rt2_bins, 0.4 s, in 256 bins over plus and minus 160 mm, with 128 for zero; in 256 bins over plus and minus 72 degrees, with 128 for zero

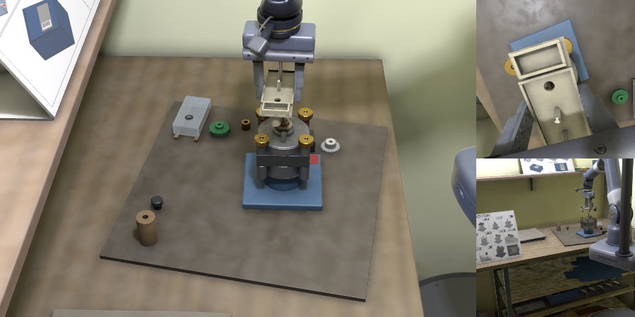R 451 -201 212, 0 1 -100, 90 -44 0, 51. Camera 823 742 942, -23 -72 -65, -95 32 -2

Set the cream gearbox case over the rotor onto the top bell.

0 119 120 115 128 128 134 159
